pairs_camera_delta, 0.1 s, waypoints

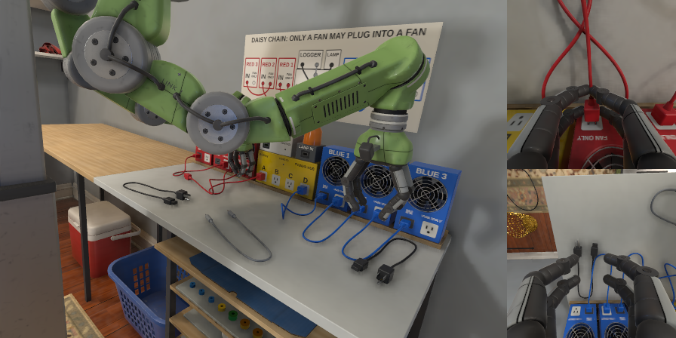R 230 71 560, -3 95 32, -75 -23 61, 36, tips 18 -26 146, 18 26 147, -18 26 147, -18 -26 146. L -48 11 1103, 2 93 38, -73 -25 64, 0, tips 18 2 146, 18 -9 147, -18 -16 146, -18 18 146. Base. Camera 344, 9 -96 -26

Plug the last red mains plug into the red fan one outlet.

R: position x=-1 y=-1 z=+0 rotation rx=+0.3 ry=+0.1 rz=-0.1 grip=+1 thumb thumb_x=+0 thumb_y=-1 thumb_z=+0 index index_x=+0 index_y=+0 index_z=+0 middle middle_x=+0 middle_y=+0 middle_z=+0 ring ring_x=+0 ring_y=+0 ring_z=+0 | L: position x=+8 y=-2 z=+10 rotation rx=+0.5 ry=-0.4 rz=-0.5 thumb thumb_x=+0 thumb_y=-27 thumb_z=-18 index index_x=+0 index_y=+42 index_z=-30 middle middle_x=+0 middle_y=+40 middle_z=-24 ring ring_x=+0 ring_y=-39 ring_z=-23 | base forward=+0 left=+0 turn_left=+0.0
